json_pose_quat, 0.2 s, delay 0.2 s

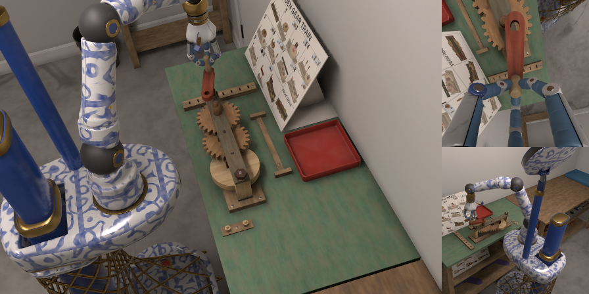R 408 297 1068, 1 -1 -100, -67 74 -1, 14, tips 0 -14 145, 13 7 145, -13 8 145. Base. Camera 268 -951 2092, 7 66 -75, 96 -25 -13
{"arm": {"position": [0.408, 0.297, 1.068], "rotation": [0.001, -0.358, 0.934, -0.005], "gripper": 0.014, "thumb": [0.000, -0.014, 0.145], "index": [0.013, 0.007, 0.145], "middle": [-0.013, 0.008, 0.145]}, "base": [0.000, 0.000, 0.000]}

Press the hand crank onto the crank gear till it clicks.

{"arm": {"position": [0.397, 0.282, 1.066], "rotation": [-0.001, -0.491, 0.871, -0.009], "gripper": 0.017, "thumb": [0.000, 0.010, 0.129], "index": [-0.017, -0.010, 0.121], "middle": [0.017, -0.011, 0.120]}}
